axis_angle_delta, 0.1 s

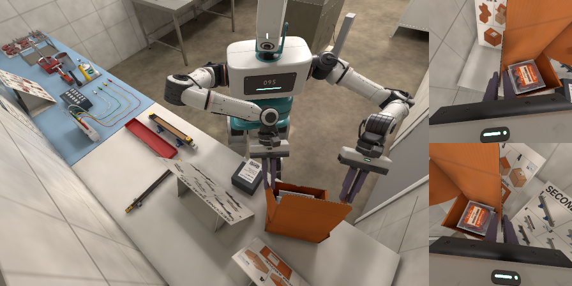R 516 -38 257, 59 2 -81, -4 -100 -5, 14. L 572 211 256, 56 -25 -79, -36 -93 5, 12. Base. Camera 832 -162 975, -58 -9 -81, 0 99 -11

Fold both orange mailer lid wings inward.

right position: 0.3 2.2 0.1; rotation: 0.06 -0.21 -0.98 8.2; gripper: 1.4
left position: -0.6 -2.1 0.1; rotation: -0.16 0.05 0.99 6.1; gripper: 1.2
base: 0.0 0.0 0.0
